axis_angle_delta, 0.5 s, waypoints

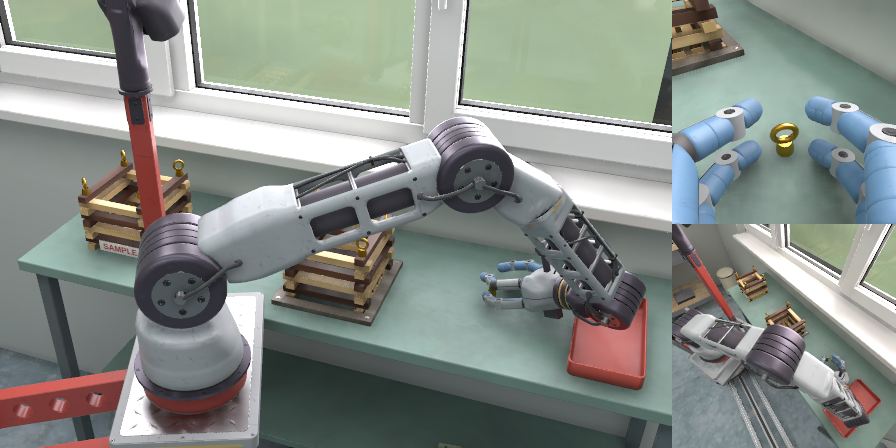R 850 253 755, -54 75 -37, 81 59 0, 30, tips 19 -23 146, 18 24 147, -18 27 147, -18 -27 147. Base. Camera 485 -894 1584, 5 86 -52, 100 -5 0

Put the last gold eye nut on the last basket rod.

position: -1.4 0.5 2.8; rotation: -0.38 -0.69 0.62 47.3; gripper: 3.1; index: 0.0 0.0 0.0; middle: 0.0 -0.4 -0.1; ring: 0.0 0.4 0.0
base: 0.0 0.0 0.0
